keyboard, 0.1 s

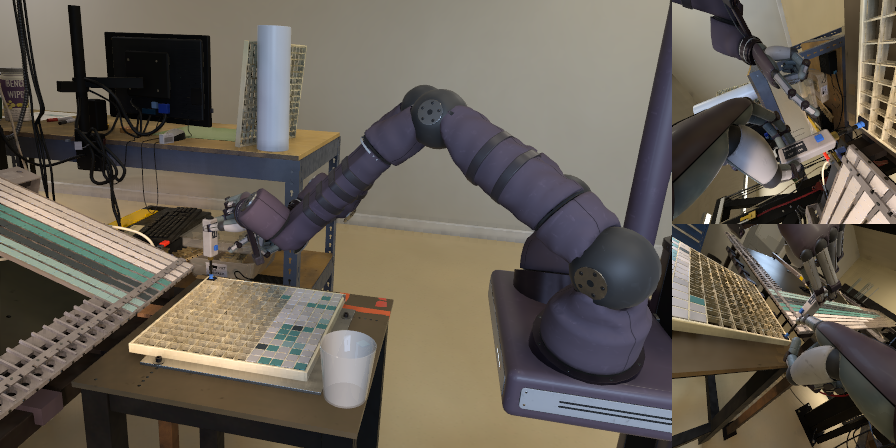R -152 502 1262, -27 94 -21, -75 -34 -57, 0, tips 26 84 93, 27 159 110, 5 31 67, -8 30 61, -22 30 56. L -259 373 1169, -84 34 42, -44 0 -90, 23, tips 16 -22 140, 25 -60 141, 6 -60 140, -9 -36 58, -23 -35 52. Camera 526, 1 29 96, 100 -5 0

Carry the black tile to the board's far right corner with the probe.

R> thumb 0 1 0 L> x15 thumb -1 0 0
